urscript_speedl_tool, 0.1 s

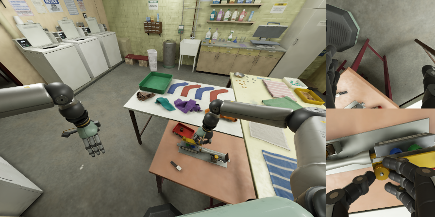R 257 672 383, 0 100 0, -89 0 45, 19, tips 0 -17 144, 23 12 145, 0 19 146, -23 12 145. L -351 523 307, 0 100 1, -41 -1 91, 126, tips 0 76 145, 23 -74 147, 0 -74 147, -23 -74 147. Base. Camera 1656, 0 69 73, 100 0 0

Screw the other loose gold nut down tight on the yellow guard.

speedl(in_tool([0.000, -0.004, 0.002, 0.02, 0.00, 1.81]), a=5) # right
rq_move(247) # right
set_thumb([0.000, 0.000, 0.000]) # right
set_index([0.000, 0.000, 0.000]) # right
set_middle([0.000, 0.000, 0.000]) # right
set_ring([0.000, 0.000, 0.000]) # right
speedl(in_tool([0.000, 0.000, 0.000, 0.00, 0.00, 0.00]), a=5) # left
rq_move(0) # left
set_thumb([0.000, 0.000, 0.000]) # left
set_index([0.000, 0.000, 0.000]) # left
set_middle([0.000, 0.000, 0.000]) # left
set_ring([0.000, 0.000, 0.000]) # left
set_base([0.000, 0.000, 0.00])
